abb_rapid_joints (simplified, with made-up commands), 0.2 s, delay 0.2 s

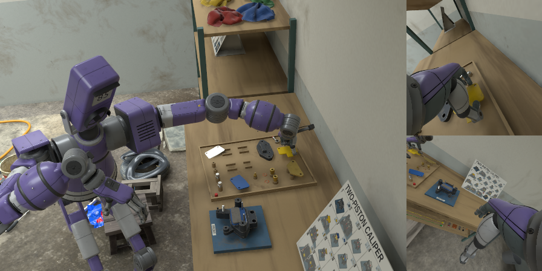R joints 130 42 -65 111 -88 81 -156, 481 -54 1089, 0 1 -100, 67 74 1, 96, tips 15 -12 123, 21 106 124, 4 106 125, -13 107 122. L joints -49 106 55 40 78 -87 123, 324 763 853, 10 10 -99, 89 -45 4, 28, tips 16 -18 107, 16 -77 108, 6 -45 63, -10 -42 56. Torso joints 344. Base. Camera 1479 -371 2014, -71 43 -55, 56 83 -7
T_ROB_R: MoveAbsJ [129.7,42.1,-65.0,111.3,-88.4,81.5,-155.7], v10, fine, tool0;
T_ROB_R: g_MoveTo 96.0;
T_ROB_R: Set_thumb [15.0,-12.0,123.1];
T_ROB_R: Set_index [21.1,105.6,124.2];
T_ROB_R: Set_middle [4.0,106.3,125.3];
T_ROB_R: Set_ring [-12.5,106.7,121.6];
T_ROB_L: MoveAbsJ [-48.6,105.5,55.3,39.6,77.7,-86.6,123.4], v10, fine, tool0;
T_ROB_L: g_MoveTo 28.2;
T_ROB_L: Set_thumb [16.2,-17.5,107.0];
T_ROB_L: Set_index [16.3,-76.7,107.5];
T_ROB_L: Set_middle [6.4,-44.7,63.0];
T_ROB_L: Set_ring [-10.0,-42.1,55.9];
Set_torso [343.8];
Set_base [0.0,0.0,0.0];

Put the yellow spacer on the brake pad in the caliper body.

T_ROB_R: MoveAbsJ [129.7,42.2,-64.9,111.3,-88.3,81.5,-155.7], v10, fine, tool0;
T_ROB_L: MoveAbsJ [-42.6,103.5,55.1,44.3,73.3,-90.2,123.7], v150, fine, tool0;
T_ROB_L: g_MoveTo 12.9;
T_ROB_L: Set_thumb [16.1,-24.5,105.0];
T_ROB_L: Set_index [17.3,-68.7,105.5];
T_ROB_L: Set_middle [6.4,-44.8,62.9];
T_ROB_L: Set_ring [-10.0,-43.1,55.8];
Set_base [0.0,-0.1,0.0];
